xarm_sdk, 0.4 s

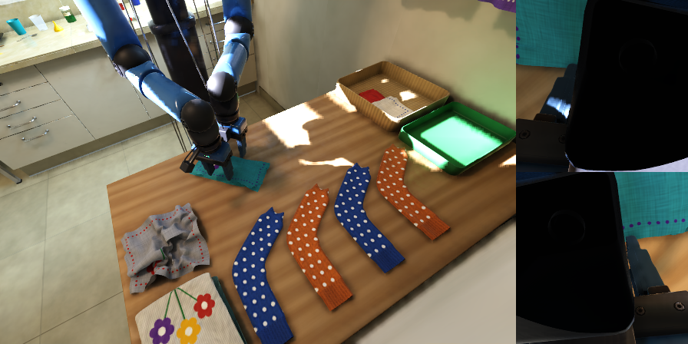R 493 -64 42, -5 4 -100, 72 69 0, 54. L 427 7 41, 4 -4 -100, -72 -69 0, 54. Base. Camera 984 -113 601, -60 21 -77, 42 90 -8
right.set_servo_cartesian([493.5, -63.8, 41.9, -179.8, -3.5, 133.6])
right.set_gripper_position(487)
left.set_servo_cartesian([426.8, 6.6, 41.4, -180.0, -3.4, -46.4])
left.set_gripper_position(487)
base.move(0.0, 0.0, 0.0)

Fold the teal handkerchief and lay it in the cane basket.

right.set_servo_cartesian([490.9, -61.7, 30.0, -179.8, -3.5, 133.7])
left.set_servo_cartesian([428.3, 4.8, 30.1, -179.9, -3.5, -46.5])
base.move(0.0, -0.2, 0.0)
